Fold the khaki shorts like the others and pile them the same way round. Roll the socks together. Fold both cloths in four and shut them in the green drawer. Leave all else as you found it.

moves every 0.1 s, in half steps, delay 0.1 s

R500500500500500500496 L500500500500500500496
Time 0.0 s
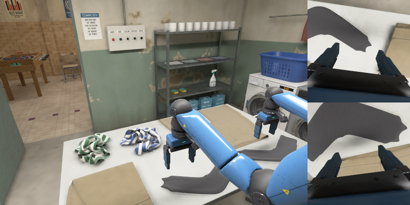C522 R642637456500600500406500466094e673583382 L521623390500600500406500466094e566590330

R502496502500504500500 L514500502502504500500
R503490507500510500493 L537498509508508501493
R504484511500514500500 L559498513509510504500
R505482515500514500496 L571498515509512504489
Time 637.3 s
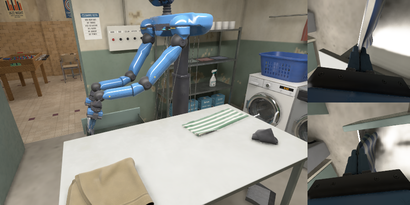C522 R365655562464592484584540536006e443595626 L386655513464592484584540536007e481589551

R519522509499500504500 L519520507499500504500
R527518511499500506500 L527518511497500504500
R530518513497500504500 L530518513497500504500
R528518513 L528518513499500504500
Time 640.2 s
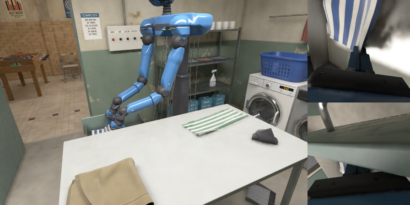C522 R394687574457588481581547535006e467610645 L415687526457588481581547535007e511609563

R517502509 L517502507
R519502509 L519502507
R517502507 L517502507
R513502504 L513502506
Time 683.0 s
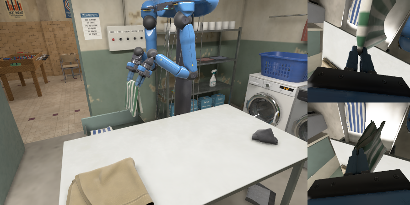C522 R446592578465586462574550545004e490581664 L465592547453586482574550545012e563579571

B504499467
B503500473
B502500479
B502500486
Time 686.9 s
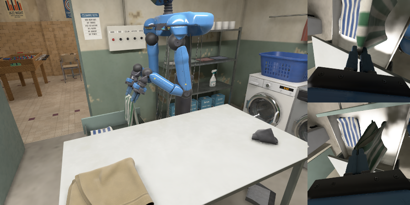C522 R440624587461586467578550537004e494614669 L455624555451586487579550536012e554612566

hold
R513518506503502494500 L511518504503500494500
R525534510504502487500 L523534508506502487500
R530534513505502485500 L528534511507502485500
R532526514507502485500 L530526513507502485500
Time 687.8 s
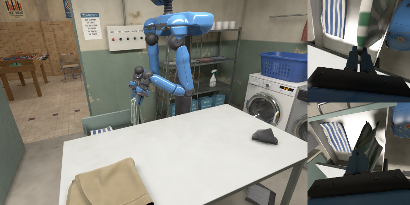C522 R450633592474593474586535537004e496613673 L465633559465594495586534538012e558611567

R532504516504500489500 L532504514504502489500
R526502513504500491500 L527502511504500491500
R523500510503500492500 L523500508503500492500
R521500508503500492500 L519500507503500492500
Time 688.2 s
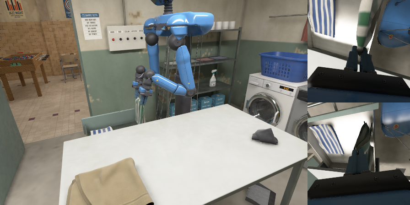C522 R458634595483596477589525539004e496613675 L473634562474596498589525539012e561610566

R517500507503500494500 L515500507
R511500506 L511500506500500498500
R506500503500500498500 L508500503500500498500
hold
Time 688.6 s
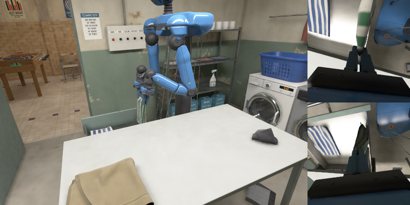C522 R462634597486597479590522539004e496613676 L476634564477597499590521539012e562609566

hold
hold
hold
hold
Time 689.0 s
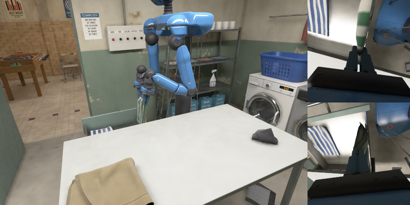C522 R462634597487597479590521539004e496613676 L476634564478597500590521539012e562609566

hold
R500500498
hold
hold
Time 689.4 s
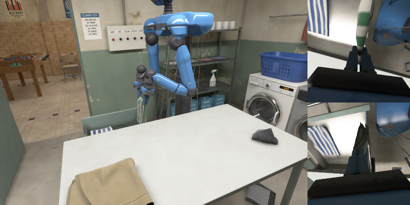C522 R462634597487597479590521539004e496613675 L476634564478597500590521539012e562609566

hold
hold
hold
hold
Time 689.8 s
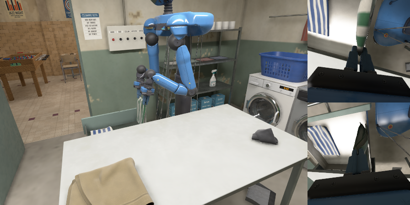C522 R462634597487597479590521539004e496613675 L476634564478597499590521539012e562609566

hold
hold
R481518493496500509500 L481520491496500509500
R460538483493500517500 L458538482493500517500
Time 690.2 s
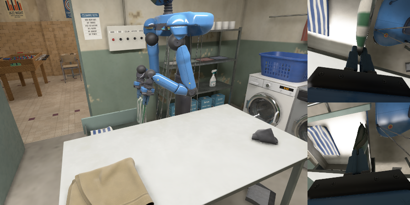C522 R461634596485597478589522539004e496613675 L476634563476597499589522539012e562609566

R443542476493500519500 L443542476493500519500
R432542472493500517500 L432540470493500517500
R430544471 L430544469
R436548472498500500500 L436548472500500500500
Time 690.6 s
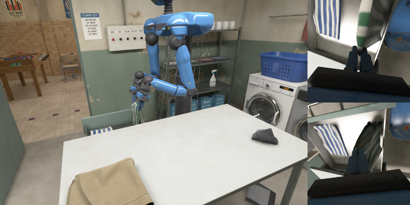C522 R448644591474593474586535538004e497613676 L463644558465594494586534538012e561610567

R447550476504500491500 L449550477504500491500
R462548483507500485500 L462548483507500485500
R481528493504500489500 L481528491
L496508497501500496500
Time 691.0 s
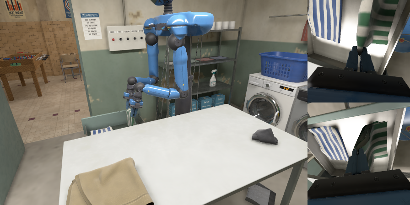C522 R438655586481595477588527539004e493614666 L452655553472596498588527539012e548613567

hold
hold
R500500500 L500498500
hold
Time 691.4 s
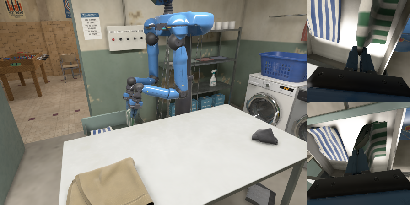C522 R438655586482596477588526539004e492614665 L453655553473596498589526538012e546613567

hold
L498500500
hold
hold
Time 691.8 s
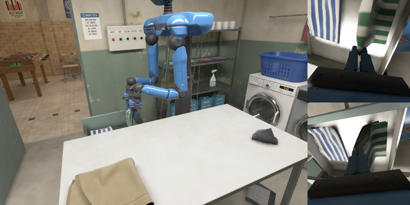C522 R438655586482596477588526539004e492614665 L452655553473596498589526539012e546613567

hold
hold
R500502500 L500502500
R500514500e500514500 L500514500e500514500
R500528500e498530498 L500530500e500530500
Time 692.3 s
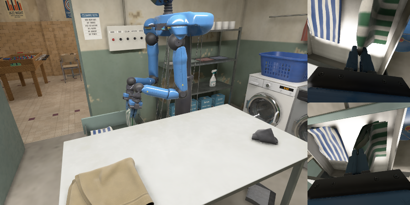C522 R438655586482596477588526539004e492614665 L452655553473596498589526538012e546613567

R500538500e500540500 L500538500e500540500
R500538500e500540500 L500538500e500540500
R500530500e500534500 L500530500e500534500
R500514500e498518498 L500514500e500518500
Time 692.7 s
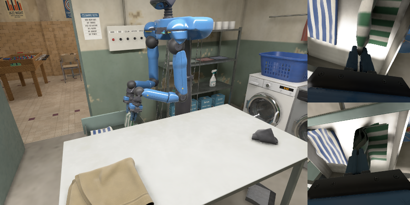C522 R438663586482596477588526539004e492621665 L452663553473596498589526538012e546621567

hold
hold
hold
hold
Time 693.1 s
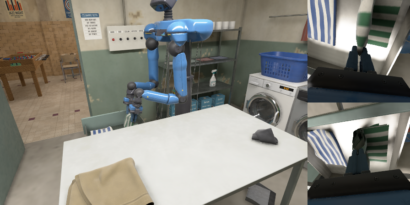C522 R438665586482596477588526539004e492624665 L452665553473596498589526538012e546623567

hold
hold
R498502500500502498500 L498502498
R481512493503502492500 L481512491503500492500
R462522485507500485500 L464522483509500485500
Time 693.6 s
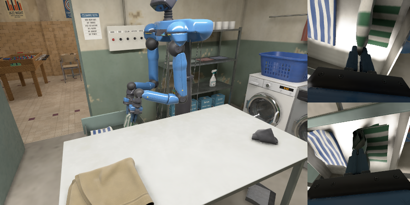C522 R437665586483596477589525538004e492624665 L452666553474596498589525539012e545623567

R455528482509500481500 L455528482509500481500
R455530480509500481500 L455528480507500481500
R458528482509500481500 L459526480507500483500
R460526483507500483500 L460526483507500483500
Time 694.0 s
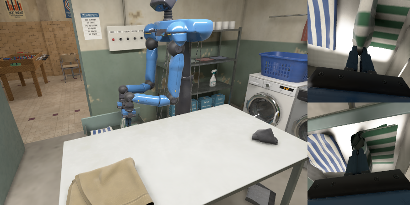C522 R428672582497599484591510540004e483623653 L442672549488599504591510540012e529624564

R460526485507500483500 L460526483507500483500
R460528485507500481500 L460528483507500481500
R460528483510502479500 L460528483509500481500
R460528483509502481500 L460528483509500481500
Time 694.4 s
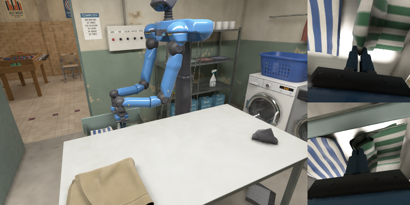C522 R419678578511599490592494540004e470618642 L433678545502599511592494540012e511621559

R464524483507500485500 L462526483507500483500
R468522486506500487500 L468522484504500487500
R470518487504500489500 L474516487504500491500
R473514489503500492500 L473514489503500492500
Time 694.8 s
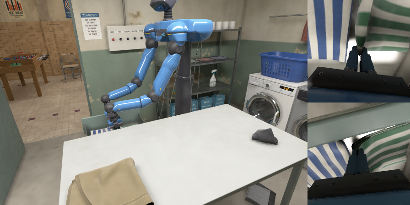C522 R411684574523597495590480538004e456610631 L425684541514598516590480539012e494613554

R477512492503500494500 L475512490503500492500
R477512490503500494500 L477512490503500494500
R479510490503500494500 L479510490
R483506493 L483506493500500498500
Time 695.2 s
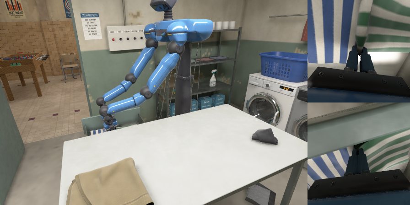C522 R405687572528596497589475538004e445599623 L420687539520596519589475539012e482605550

L491502496
hold
L502498500
hold
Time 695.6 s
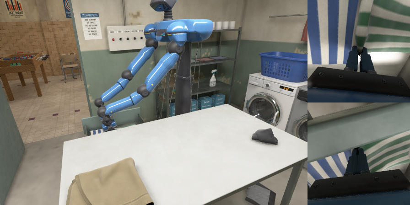C522 R404688571529596498589474538004e439591618 L418688538520596519589474539012e477601548

hold
hold
R496500499500500502512 L498500500500500502510
R494502499497500504524 L494502499499500504516
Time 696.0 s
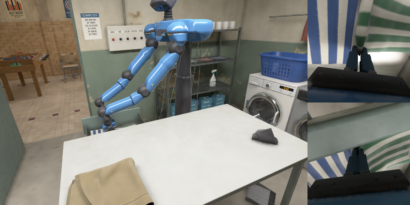C522 R404688571529596498589474538004e439591618 L418688538520596519589474539012e478602548

R492500497497500506500 L492500497497500506500
R489500496497500508534 L489498494497500508526
R487500496497500508500 L487500494496500509500
R485500493497500508522 L485500493496500509506
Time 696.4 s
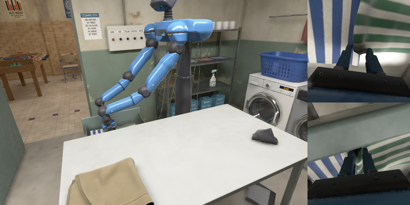C522 R401688571524597495590479539029e440593620 L416688537515597517590479539038e479603549

R481498491496500509500 L483500493496500509500
R481496491496500513500 L479496492494500511500
R481496493494500513500 L481494491494500511500
R483492493494500513500 L483492493494500513500
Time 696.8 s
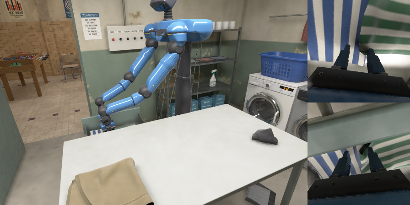C522 R397688569516598492591488539044e442596621 L412687535507599513591488540044e480604549

R485480493493500515500 L485482493493500515500
R489468494493500515500 L487468496493500517500
R496454497493500515500 L496454499493500517500
R504444501493500517500 L506444503493500515500
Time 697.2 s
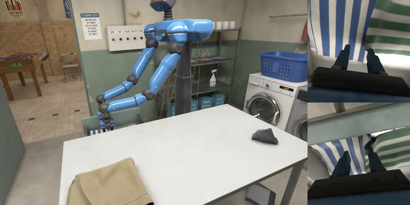C522 R394682567505599487592500540044e448603625 L408682534496600508592501540044e485608551

R519440509493500517500 L519440507493500515500
R534440516493500517500 L532440514493500517500
R553444524493500515500 L551444521493500517500
R566450528493500515500 L566448528493500515500
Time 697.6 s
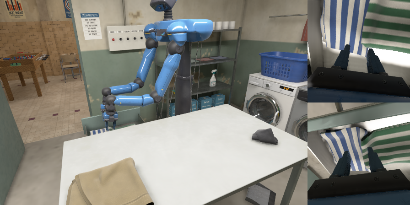C522 R399669570492598482591515539044e460613634 L414669536482598502591515540044e499616555

R572460531493500515500 L573458533494500513500
R572470531494500511500 L571470533494500511500
R560480527497500508500 L561482525497500508500
R544490518499500504500 L544490518499500504500
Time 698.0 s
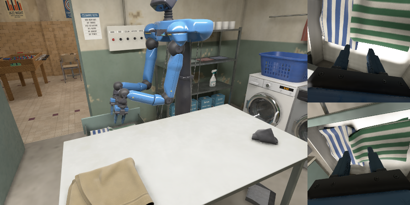C522 R415660577482596477589526538044e476621647 L429660543472596498588526539044e519622561

R523498508 L523496510
R506500503500500500500
R500502500
hold
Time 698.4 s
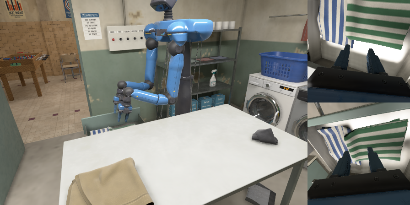C522 R419659578480595477588528538044e481622651 L433659545471596498588527539044e526623563

hold
hold
L504500503
hold
